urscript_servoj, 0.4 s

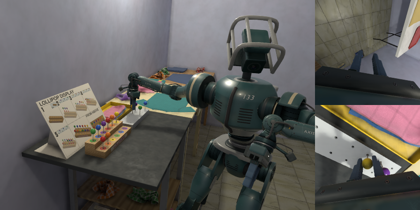R joints -57 49 86 72 -117 104 -40, 22 -742 79, 0 1 -100, -36 -93 -1, 26. L joints 95 65 -89 141 61 -83 -12, 409 217 182, 57 0 -82, 82 1 57, 28. Torso joints 354. Base. Camera 1122 424 659, -72 -62 -33, -67 74 7
servoj([-0.9896, 0.8637, 1.5062, 1.2556, -2.0474, 1.8119, -0.6965]) # right
rq_move(195) # right
servoj([1.6575, 1.1417, -1.5600, 2.4599, 1.0710, -1.4495, -0.2156]) # left
rq_move(190) # left
set_torso([0.354])
set_base([0.000, 0.000, 0.0000])

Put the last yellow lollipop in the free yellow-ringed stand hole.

rq_move(204) # right
set_base([0.000, 0.000, 0.0001])
